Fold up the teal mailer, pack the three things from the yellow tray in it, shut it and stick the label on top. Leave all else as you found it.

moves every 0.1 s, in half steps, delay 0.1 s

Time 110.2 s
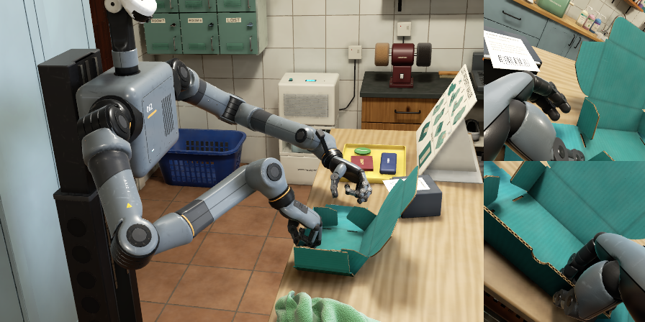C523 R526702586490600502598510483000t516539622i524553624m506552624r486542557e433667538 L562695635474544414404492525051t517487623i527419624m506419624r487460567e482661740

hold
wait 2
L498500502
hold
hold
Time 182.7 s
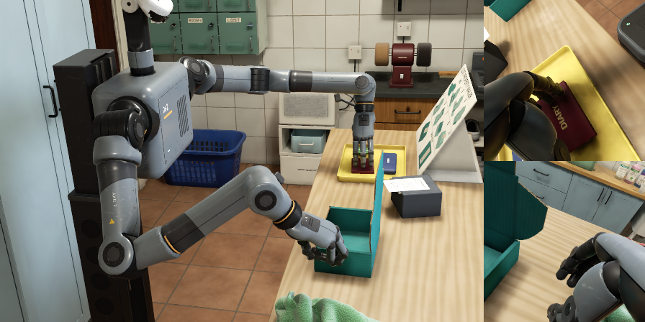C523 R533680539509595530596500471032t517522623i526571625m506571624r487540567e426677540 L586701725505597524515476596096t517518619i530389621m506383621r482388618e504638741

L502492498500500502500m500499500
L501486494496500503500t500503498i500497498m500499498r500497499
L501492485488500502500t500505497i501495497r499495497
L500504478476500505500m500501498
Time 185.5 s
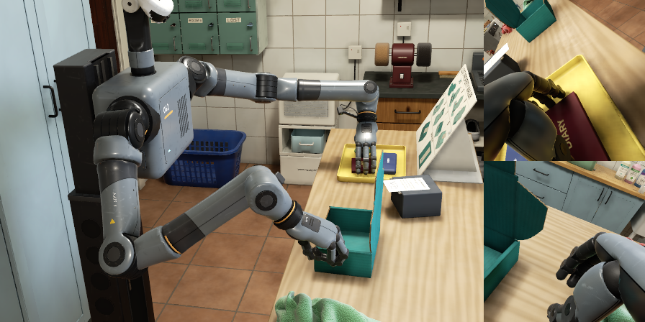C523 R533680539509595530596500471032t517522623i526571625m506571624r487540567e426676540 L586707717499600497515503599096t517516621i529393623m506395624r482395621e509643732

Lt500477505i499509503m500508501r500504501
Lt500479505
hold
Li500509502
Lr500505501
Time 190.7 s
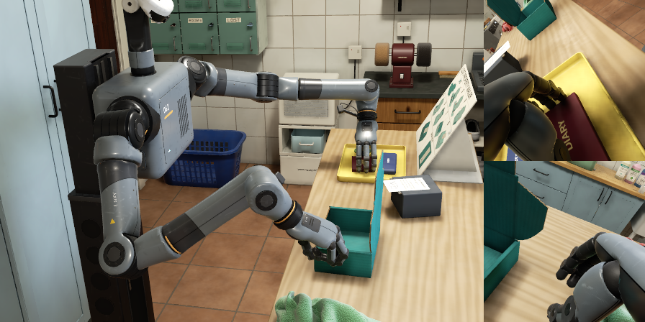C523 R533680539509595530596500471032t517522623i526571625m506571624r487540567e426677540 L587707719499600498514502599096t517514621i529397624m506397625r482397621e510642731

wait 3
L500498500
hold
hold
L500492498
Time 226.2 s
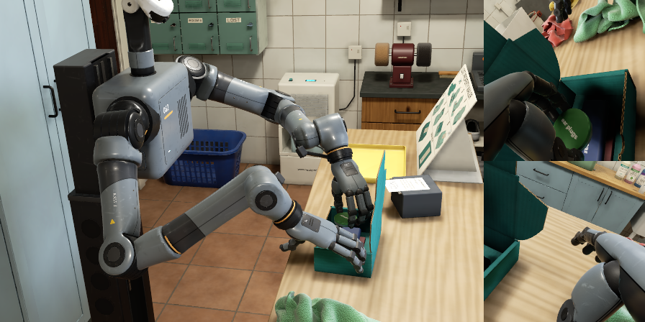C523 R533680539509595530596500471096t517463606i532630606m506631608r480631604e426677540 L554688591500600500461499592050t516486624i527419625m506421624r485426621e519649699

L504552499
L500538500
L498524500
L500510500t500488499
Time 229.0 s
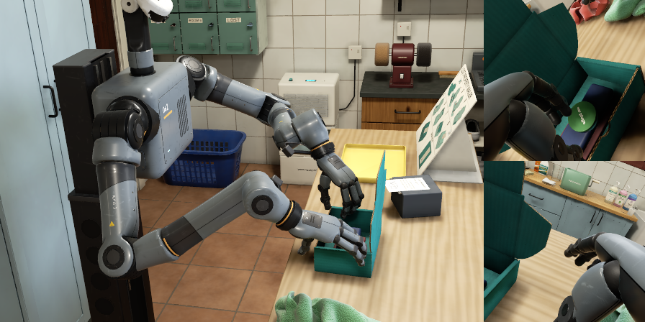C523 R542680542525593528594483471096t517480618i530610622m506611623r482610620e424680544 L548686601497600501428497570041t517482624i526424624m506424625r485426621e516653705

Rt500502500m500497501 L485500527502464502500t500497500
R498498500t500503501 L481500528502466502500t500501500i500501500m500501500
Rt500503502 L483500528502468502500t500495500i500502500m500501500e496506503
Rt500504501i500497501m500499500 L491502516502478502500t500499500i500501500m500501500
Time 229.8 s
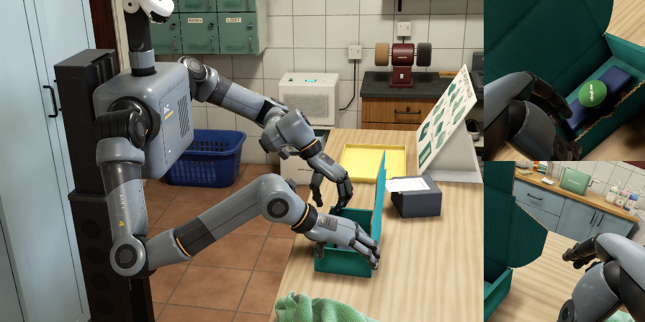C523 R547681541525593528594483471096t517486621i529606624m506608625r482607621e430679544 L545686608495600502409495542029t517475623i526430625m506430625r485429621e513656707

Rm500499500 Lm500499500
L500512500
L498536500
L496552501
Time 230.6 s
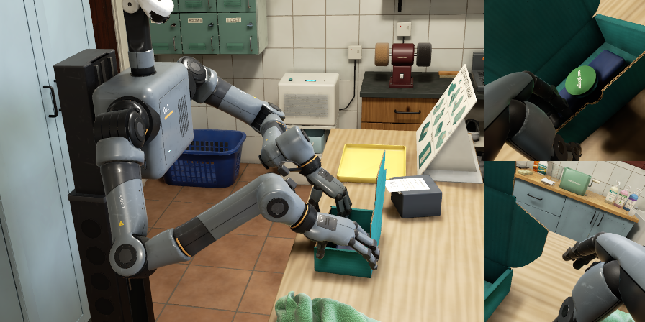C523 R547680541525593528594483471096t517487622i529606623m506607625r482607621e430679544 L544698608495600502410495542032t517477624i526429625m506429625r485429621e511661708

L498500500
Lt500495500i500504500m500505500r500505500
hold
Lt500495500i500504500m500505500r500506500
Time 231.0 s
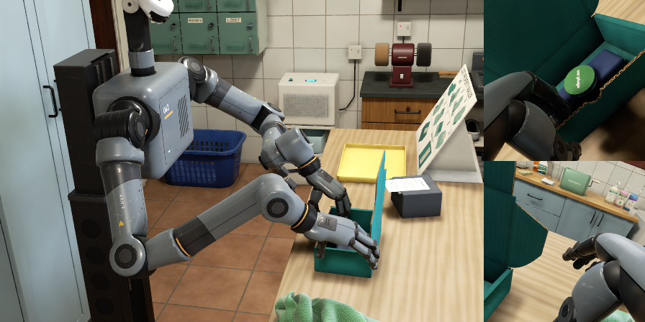C523 R547680541525593528594483471096t517487622i529606623m506607625r482607621e430679544 L544698608495600502410495542028t517475624i526431625m506431625r485431621e510661708

Lt500496500i500504500m500505500r501506500
Lt500496500i500504500m500505500r501506500
Lt500496500i500504500m500505500r501506500
Lt500496500i500505500m500505500r501506500
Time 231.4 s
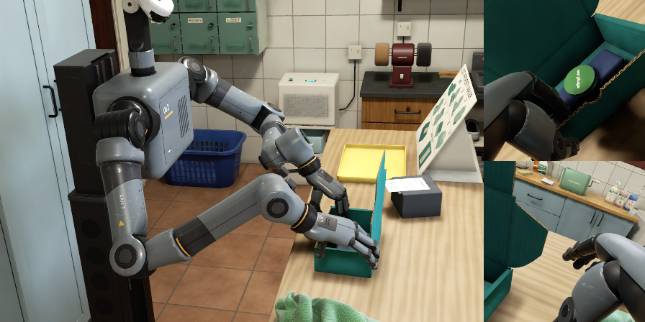C523 R547680541525593528594483471096t517487622i529606623m506607625r482607621e430679544 L544698608495600502410495542017t517470624i525436625m506437625r486439621e510661708

Lt500496500i500505500m500505500r501506500
Lt500496500i500505500m500505500r501506500
Lt500496500i500505500m500505500r500505500
Lt500496500i500505500m500506500
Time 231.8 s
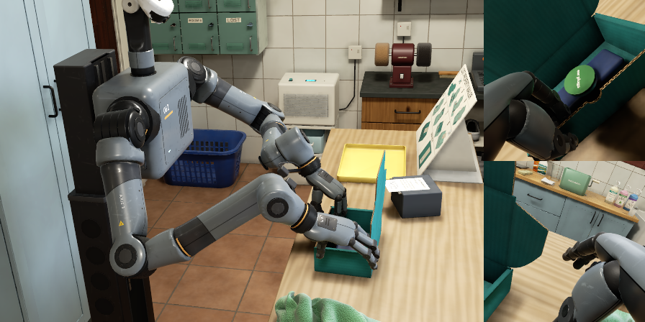C523 R547680541525593528594483471096t517487622i529606623m506607625r482607621e430679544 L544698608495600502410495542006t517466624i525442625m506443625r487446621e510661708

Lt500496500i500505500
Lt500495500i500501500m500501500
Lt500496499i500503499m500502499r500502500
Lt502483493i499510495m500506496r500504500
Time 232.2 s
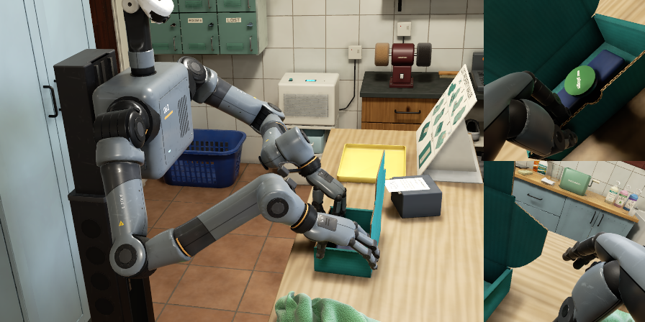C523 R547680541525593528594483471096t517487622i529606623m506607625r482607621e430679544 L544698608495600502410495542001t517463624i524444625m506447625r487448621e510661708

Lt504471486i499518492m500510495
Lt505467482i498520490m500512493r501507497
Lm500511494r501507496
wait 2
L500502500
L500508500
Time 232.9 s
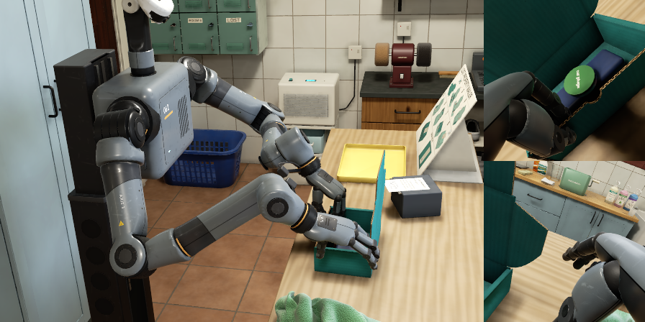C523 R547680541525593528594483471096t517487622i529606623m506607625r482607621e430679544 L544698608495600502410495542000t517460623i524446624m506448624r487451621e510661708

L500512500
L500516502
L500518502
hold
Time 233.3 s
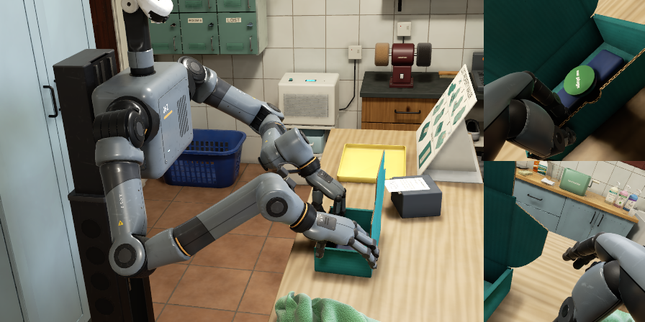C523 R546680541526593528594483471096t517487622i529606623m506607625r482607621e430679544 L544699608496600501410496543000t517460623i524446624m506448624r487451621e510661708

L500520502m500510495r500505498
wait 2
R524506526500498500500
R538508549
R522506551
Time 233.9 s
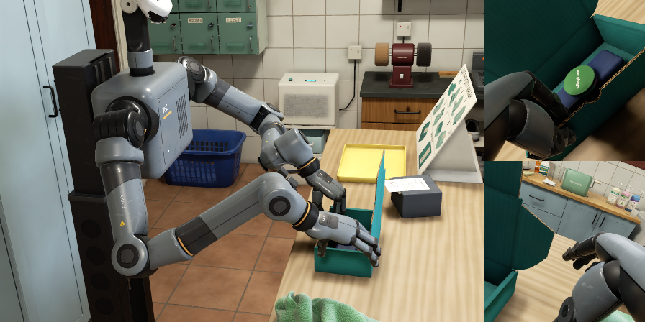C523 R549681545525593528594483472096t517487622i529606623m506607625r482607621e431680544 L544699608496600501410496543000t517461623i524447624m506449624r487451621e510661708

R492504540502500500500
R467502531504498499500 L500520502
R457504529506498499500
R460504536510498498500
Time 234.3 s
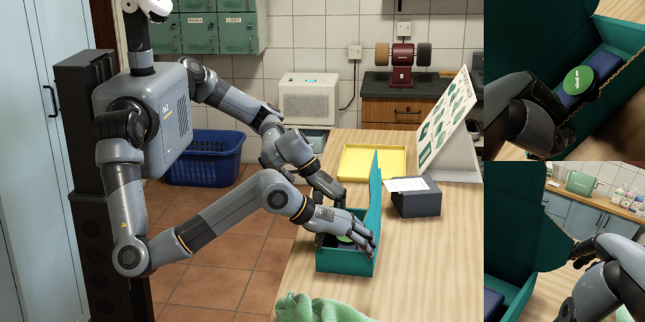C523 R545681553526592530594483472096t517487622i529607623m506607625r482607621e431682547 L544699608496600501410496542000t517461623i524447624m506449624r487451621e510661708

R473504546511496496500
R488506551513496493500
R500508553513498491500i500499501
R515508552508502490500
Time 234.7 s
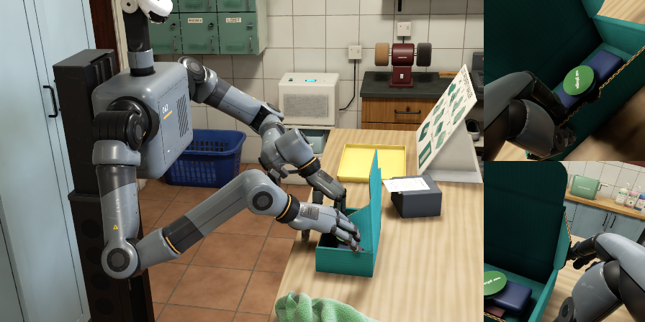C523 R540682563530588538594481471096t517487622i529607623m506607625r482607621e423685553 L544699608496600501410496542000t517461623i524447624m506449624r487451621e510661708

R527510552506508489500
R538512545502514489500i500499500
R542512536498514490500
R544508524496510491500
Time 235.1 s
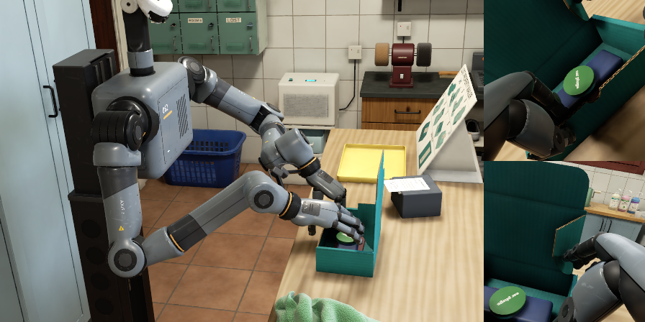C523 R546683573540584538589474463096t517487622i529603625m506607625r482607621e423690562 L544699608496600501410496542000t517461623i524446624m506449624r487451621e510661708

R539508511495506493500i500504499
R535508501497504495500i501507498
R532506496497502495500i501508497
R520504496i501507497
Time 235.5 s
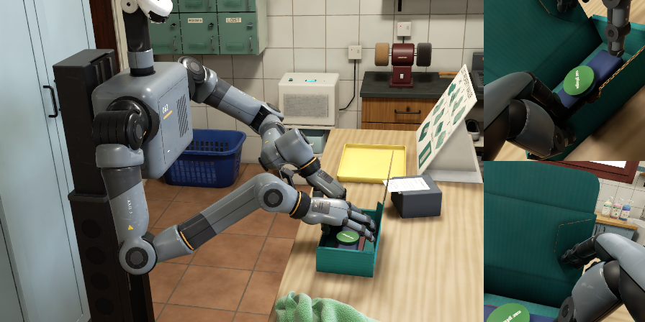C523 R554684575546582534586468459096t517487622i529603625m506607625r482607621e428691567 L544699608496600501410496542000t517460623i524446624m506449624r487451621e510661708

Ri501506498m500501500
hold
Ri501505498
hold
L498522502
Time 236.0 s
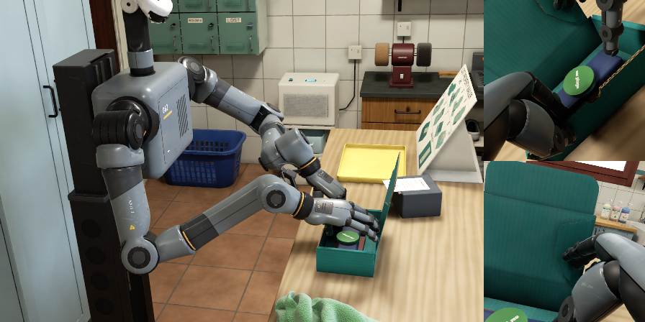C523 R555684575547582533585467459096t517487622i529606623m506607625r482607621e429691567 L544699608496600501409496542000t517460623i524446624m506449624r487451621e510661708

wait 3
Ri500502499
Ri500501499
R502502498i500499500
R481500498503498505500i500496502
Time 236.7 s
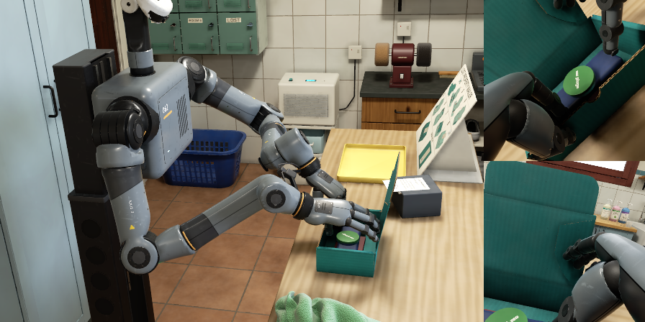C523 R555684575547582533585467459096t517487622i529606623m506607625r482607621e429691567 L544699608496600501409496542000t517460623i524446624m506449624r487451621e510661708

R460498494504494509500i499494503
R454494485504490511500i499493502
R456494474505486513500i500496501
R464494464503484514500
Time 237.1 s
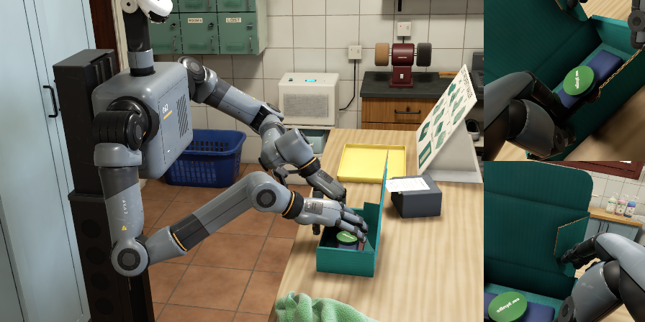C523 R546683573540584537589474463096t517487622i528599625m506607625r482607621e425690564 L544699608496600501410496542000t517460623i524446624m506449624r487451621e510661708

R471492457498486513500i501505499
R472488453492492512500i501506498
R470486453486496513500i501505498
R464484464482500512500
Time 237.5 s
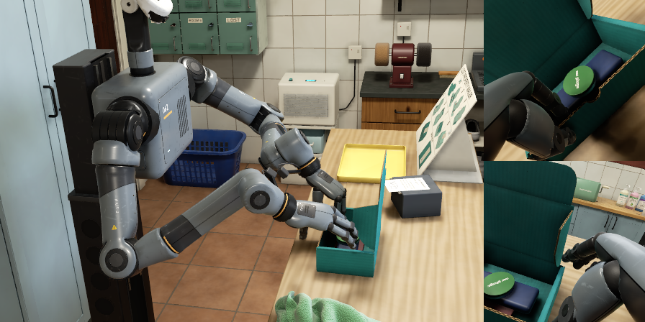C523 R538681564529588537594481472096t517487622i529603624m506607625r482607621e421686554 L544699608496600501410496542000t517460623i524446624m506449624r487451621e510661708

R460484482478500513500t500502501i500499500m500497500r500497500
R474490501477496519500t499508502i499495500m500492500r501491500
R496500519476492523500t499511502i499490500m500488500r501488500
R510506529476490525500m500488500r501490499
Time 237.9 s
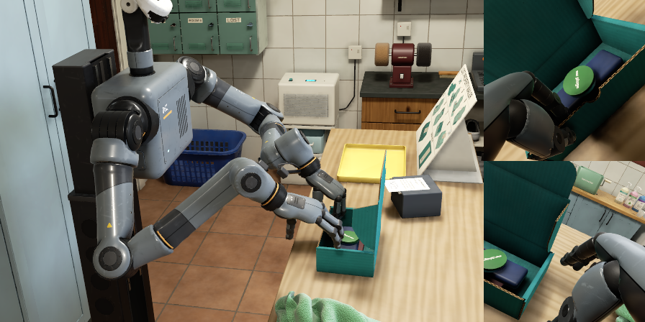C523 R530678561518596522596488476091t517491623i528596627m506602625r483601622e420682547 L544699608496600501409496542000t517460623i524446624m506449624r487451621e510661708

R511508535476490525500t500511500m500488500r501489500
R511508535476490525500t500510500i500496499m500488500r501489500
R510506531478492523500t500509499i499492499m500488500r501488500
R507504517486496513500t500510500i499491500m500488500r501489500
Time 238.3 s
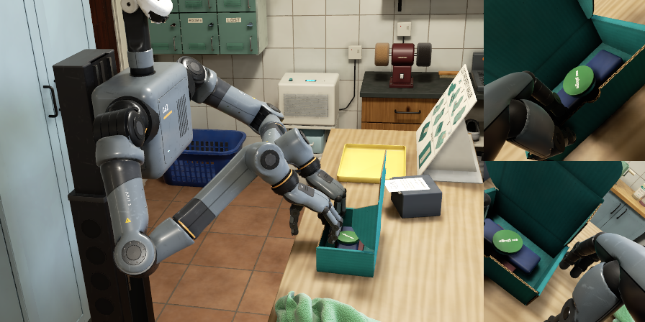C523 R531680567499600505599502484066t517505624i527589625m506587625r484587621e433677542 L544699608496600501410496542000t517461623i524446624m506449624r487451621e510661708

R505502505497498505500t500510500i499490500m500488500r501488500
Rt500511500i499488500m500493500r501489500
Rt500510500m500495500r500495500
Rt500508500m500497500r500497500
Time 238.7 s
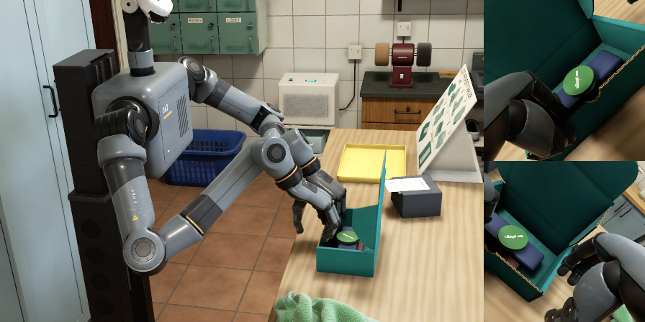C523 R532680569495600501599505485042t517516624i526575625m506574625r485573621e437676541 L544699608496600501410496542000t517461623i524446624m506449624r487451621e510661708

Rt500503500
R504504497i500498500
R505504497t500505499i500495499m500497499r500499500
Rt500501500i500499500m500499500
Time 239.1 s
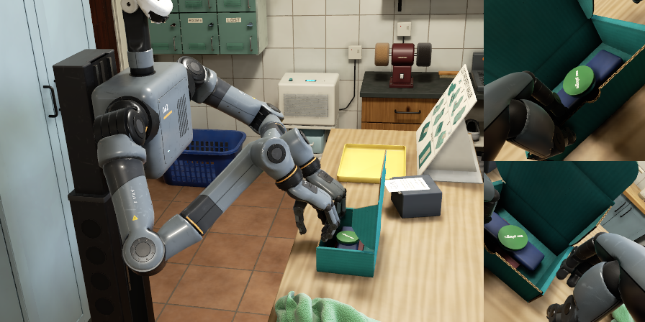C523 R532680569495600501599505485033t517521624i526571625m506572625r485572621e437676541 L544699608496600501410496542000t517461623i524446624m506449624r487451621e510661708

Ri500501500
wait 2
L498518502t502483493i499510496m500505498r500502499
L498514502t501500500i500501500m500501500r500501500
L498510502t500501500i500499500m500499500r500499500
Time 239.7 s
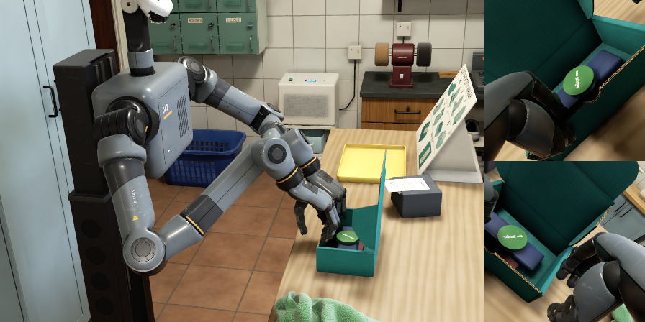C523 R532680568495600501599505485032t517523624i526571625m506571625r485571621e437676541 L544699608496600501410496542000t517461623i524446624m506449624r487451621e510661708

L498506502t500501500i500498500m500498500r500498500
L498500502t500501500i500498500m500497500r500497500
L498492502t500502500i500497500m500497500r500497500
L498468502t499509500i501491500m500489500r499490500
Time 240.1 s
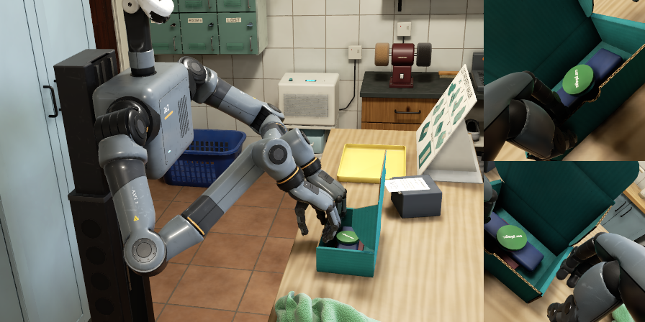C523 R532681568495600501599505485032t517523624i526571625m506571625r485571621e437676541 L544699608495600502410495542002t517463623i524444624m506446624r487449621e510661708

L499448504500498498500t500503500i500496500m500495500r499492500
L502442522498494492500t500507500i501493500m500491500r499488500
L505446546498490488500t500510500i501490500m500490500r499486500
L505452568495486483500t500515500i501485500m500485500r498483500e489484559
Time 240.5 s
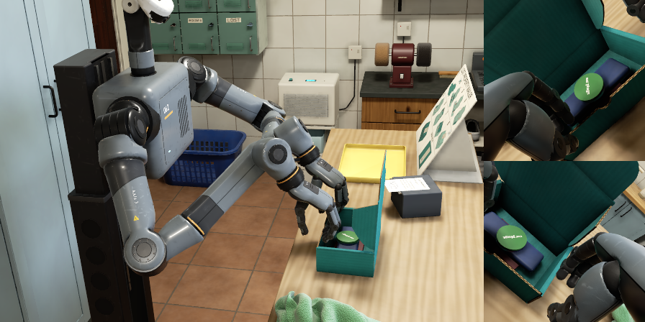C523 R532681568495600501599505485032t517523624i526571625m506571625r485571621e437676541 L544690610498600501409497540014t517469623i525438624m506439624r486440621e511659709

L506456580492484479500t500518500i502483500m500484500
L512464581488484482500t500519500i502482500m500483500r499486500
R501502506 L521474573484488489500t500519500i502482500m500481500r499484501
R512512530 L531486563477496498500t500516501i502482500m500481500r498481501
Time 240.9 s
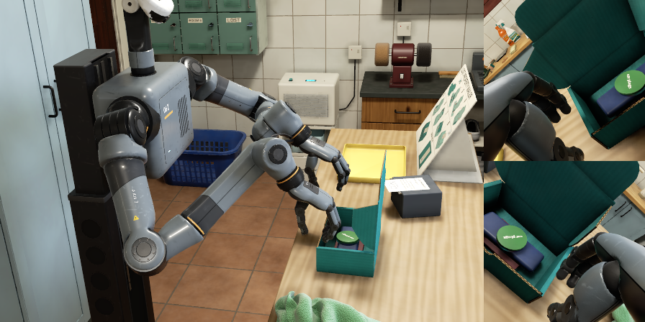C523 R532681568495600501599505485032t517523624i526571625m506571625r485571621e437676541 L547680627511599495405512529052t517488623i527418625m506420624r485422621e507657724

R524524556500498500500 L538496558473502505500t500516499i502483499m500481500r498480500
R529528572500496500500 L544502555471506508500t500514498i501490499m500485500r498483499e449478571
R526526570 L546504548471506508500i501495499m500491500r499490499e456476558
R516516542 L556506527477504507500i500497500r500495499
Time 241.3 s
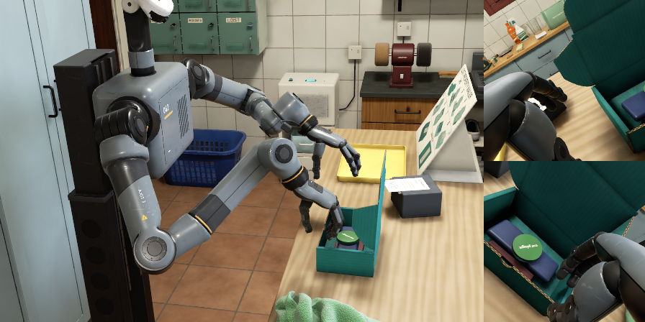C523 R536685579495600501599505487032t517523624i526571625m506571625r485571621e443677545 L555678638509597476405516527094t517508623i529397624m506397625r482398622e496653741

R504506511 L568508503484502503500
L577510479
L577512468
L549510478
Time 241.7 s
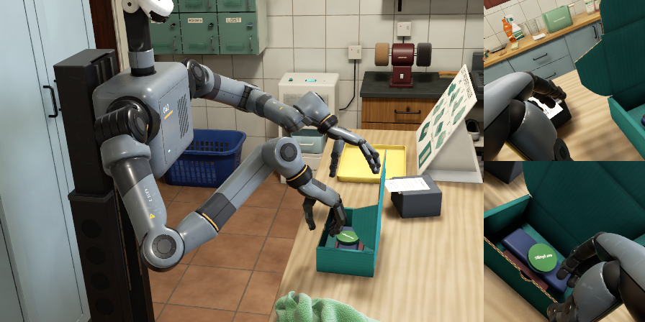C523 R538687584495600501599505487032t517523624i526571625m506571625r485571621e445678547 L569680640505593464405516527096t517513622i529394623m506393625r482393621e496653741

L517504493
hold
hold
hold
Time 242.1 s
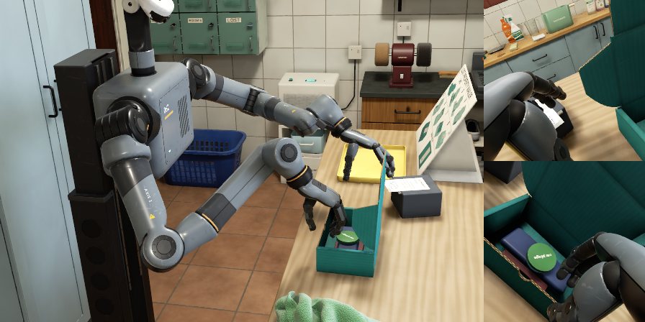C523 R538687584495600501599505487032t517523624i526571625m506571625r485571621e445678547 L575681637505593464405516527096t517513622i529394623m506393625r482393621e500654736

hold
hold
hold
L498500500
